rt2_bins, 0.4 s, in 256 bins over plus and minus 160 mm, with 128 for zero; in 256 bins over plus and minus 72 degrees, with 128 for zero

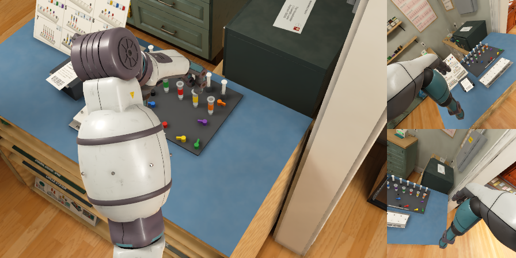R 790 -154 492, 0 0 -100, 100 0 0, 119, tips 21 -14 152, 30 130 154, 6 130 155. L 597 438 488, 0 0 -100, -100 0 0, 119, tips 21 14 152, 30 -130 154, 6 -130 154. Base. Camera 478 -624 1189, 36 44 -82, 76 -65 -2

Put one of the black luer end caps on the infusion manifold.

0 128 128 128 128 128 128 0 128 128 128 128 128 128 128 128 128 128 128 128 128 128 128 0 128 128 128 128 128 128 128 128 128 151 106 128
